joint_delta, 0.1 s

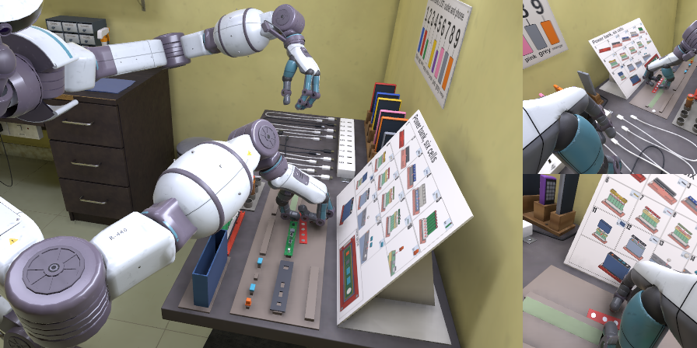R joints 113 25 -77 98 44 -81 76, 837 67 6, 2 13 -99, 100 -5 2, 8, tips 24 38 133, 26 78 135, 9 55 93. L joints 114 70 -59 86 109 -77 -10, 757 445 170, -17 -25 -95, -84 54 1, 30, tips 21 -33 153, 30 -84 155, 6 -83 154. Torso joints 274. Base. Camera 855 -712 578, -14 86 -50, 98 18 4

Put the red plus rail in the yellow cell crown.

R498500497499497503501500t500500500i500500500m500500500 L500500500499500499500501t500500500i500500500m500501500 B500500500
